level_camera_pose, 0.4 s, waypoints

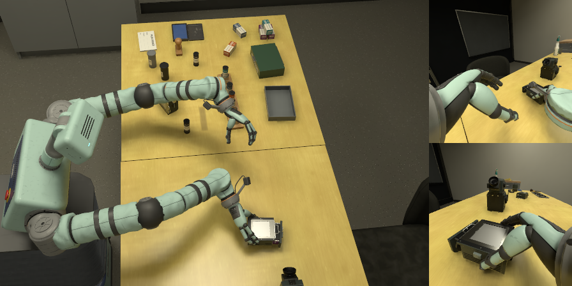R 166 1476 746, 69 71 -14, -7 -13 -99, 81, tips 13 -7 104, 18 89 104, 3 87 105. L 109 1314 991, 1 74 -68, -95 21 22, 62, tips 13 -2 105, 17 -76 106, 3 -76 105. Camera 2258, 1 80 60, 100 -2 0
R541869437569571486493487401081t500500500i500500500m500500500 L527828498501574432405521522062t500500500i500500500m500500500

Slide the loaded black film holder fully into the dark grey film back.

R541869436569571488493490401068t499520503i499481504m500488500 L527828498500574433405521523062t500501500
